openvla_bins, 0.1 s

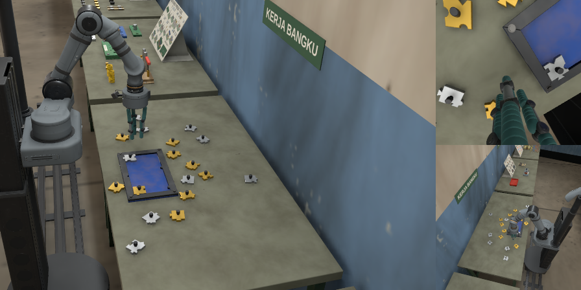R -337 -44 2005, -7 86 51, 40 49 -77, 29. Base. Camera 1074, 6 -85 -52

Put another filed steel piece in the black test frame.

129 118 145 129 116 120 58 128 128 128
